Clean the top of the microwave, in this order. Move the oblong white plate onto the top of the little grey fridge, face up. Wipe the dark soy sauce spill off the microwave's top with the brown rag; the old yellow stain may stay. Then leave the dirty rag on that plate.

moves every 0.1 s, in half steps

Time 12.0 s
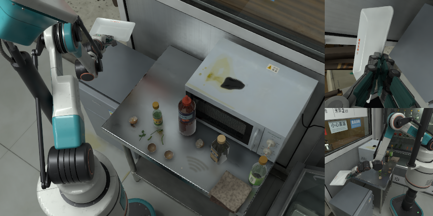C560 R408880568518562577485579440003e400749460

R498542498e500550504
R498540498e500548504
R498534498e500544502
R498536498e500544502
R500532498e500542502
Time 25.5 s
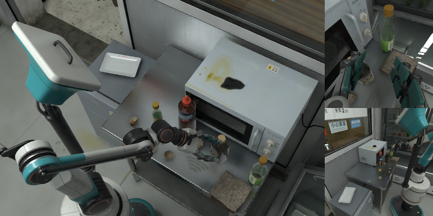C560 R527865408575566497477522405061e391766357

R532588430475540510500
R533594442477538512504
R534596455481534513500
R529590466487526511500
R522570478493516508500
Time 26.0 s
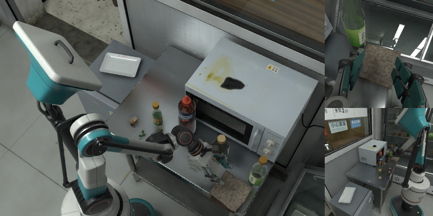C560 R537893393562569462447501415065e428767379

R513544487498508504500
R504520494
hold
hold
hold
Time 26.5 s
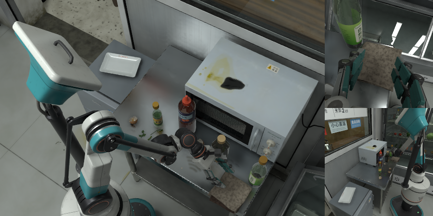C560 R538898392560569460445500416065e436770383

hold
hold
R500498500
hold
hold
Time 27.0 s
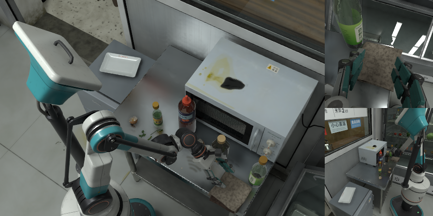C560 R538898392560569460445500417065e436770383

hold
R511516491
R524536482500502500500
R532554476
R532564476
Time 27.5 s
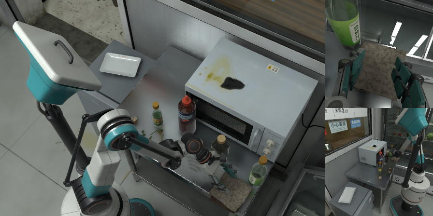C560 R544908388560569460444500417065e447774386

R522554482
R511540491
R502530494
R502524496
R500512498
